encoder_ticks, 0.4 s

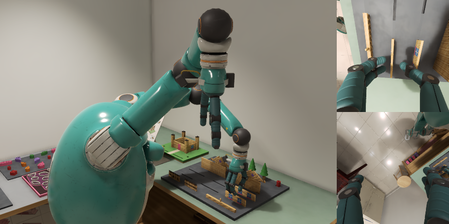R joints 143 16 84 86 49 115 3, 307 -437 525, 0 0 -100, 0 100 0, 126, tips 0 -75 146, 12 74 147, -12 74 147. L joints 103 44 -102 86 -75 64 97, 498 105 67, -4 -3 -100, 78 63 -5, 29, tips 0 24 145, 12 -23 146, -12 -23 146. Torso joints 473. Base. Camera 200 -1184 789, 1 96 -28, 100 -1 0
3674,2230,3002,3024,2602,3357,2086,126,0,-75,146,12,74,147,-12,74,147,3219,2546,883,3031,1192,2774,3155,29,0,24,145,12,-23,146,-12,-23,146,473,0,0,2048

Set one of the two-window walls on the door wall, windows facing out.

3675,2230,3002,3025,2601,3357,2086,126,0,-75,146,12,74,147,-12,74,147,3195,2530,874,3022,1173,2751,3162,18,0,17,145,12,-16,147,-12,-17,146,473,0,0,2048
